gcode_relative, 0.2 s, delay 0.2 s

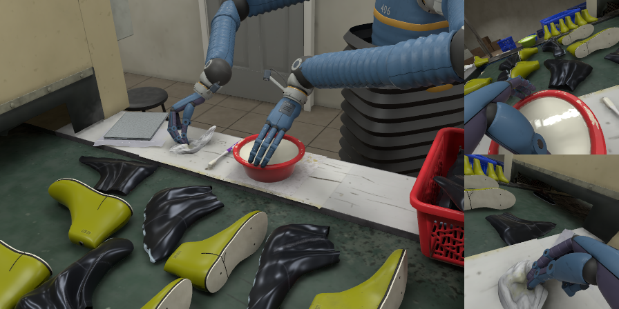R 799 95 779, 17 40 -90, 97 -24 8, 0, tips 15 35 143, 23 43 142, 6 47 143, -9 36 57. L 608 314 828, 36 -18 -92, -53 -85 -5, 116, tips 15 50 121, 23 -135 125, 7 -136 125, -11 -135 120. Camera 888 1418 1452, -15 -86 -49, -97 21 -7

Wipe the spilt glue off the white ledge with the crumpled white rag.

T1 G91 G1 X-17.5 Y-19.5 Z0.0
T2 G91 G1 X0.3 Y-0.6 Z0.1
T2 M100 (thumb) 1.0 0.0 0.0
